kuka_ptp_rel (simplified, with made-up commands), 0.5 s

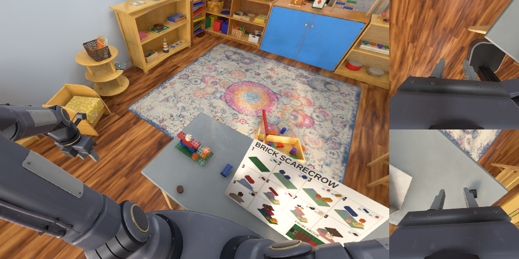R joints 65 39 7 67 -17 59 -68, 314 -683 107, 0 0 -100, 26 -97 0, 45. L joints 40 7 -8 110 -16 49 -38, 278 486 187, 0 0 -100, 1 -100 0, 45. Torso joints 500. Base. Camera 46 14 767, 61 13 -78, 20 -98 0

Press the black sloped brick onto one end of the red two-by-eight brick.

R: PTP_REL {A1 6.34, A2 13.44, A3 1.03, A4 -20.77, A5 1.17, A6 5.97, A7 -12.92}
